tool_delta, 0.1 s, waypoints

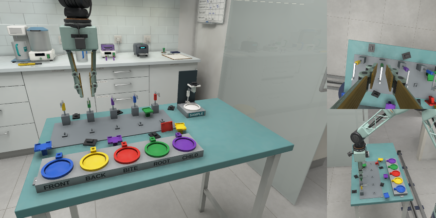R -302 273 778, -1 100 1, 94 1 34, 30. Base. Camera 411, 1 41 91, 100 -2 0

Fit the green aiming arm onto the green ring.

R500500530500499500500 B500499500
